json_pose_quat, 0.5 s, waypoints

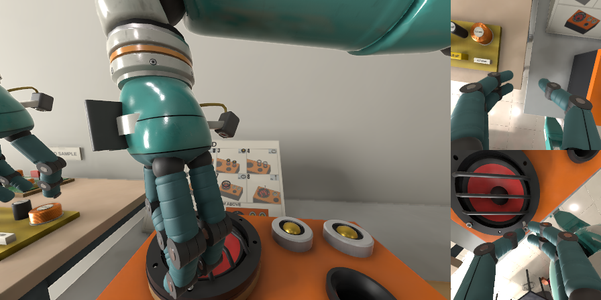R 313 59 176, -6 -11 -99, -65 -75 12, 3, tips 0 -10 145, 12 11 146, -12 9 145. L 389 325 199, 29 6 -95, 8 -100 -4, 40, tips 0 29 146, 12 -28 147, -12 -28 147. Base. Camera 200 9 291, 98 9 -15, 10 -100 0
{"right": {"position": [0.313, 0.059, 0.176], "rotation": [0.063, 0.934, -0.350, -0.010], "gripper": 0.003, "thumb": [0.000, -0.010, 0.145], "index": [0.012, 0.011, 0.146], "middle": [-0.012, 0.009, 0.145]}, "left": {"position": [0.389, 0.325, 0.199], "rotation": [0.026, -0.988, -0.038, -0.150], "gripper": 0.040, "thumb": [0.000, 0.029, 0.146], "index": [0.012, -0.028, 0.147], "middle": [-0.012, -0.028, 0.147]}, "base": [0.000, 0.000, 0.000]}

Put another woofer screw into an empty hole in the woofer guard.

{"right": {"position": [0.313, 0.059, 0.172], "rotation": [0.064, 0.935, -0.350, -0.011], "gripper": 0.001, "index": [0.012, 0.009, 0.146]}, "left": {"position": [0.389, 0.326, 0.199], "thumb": [0.000, 0.028, 0.145]}}
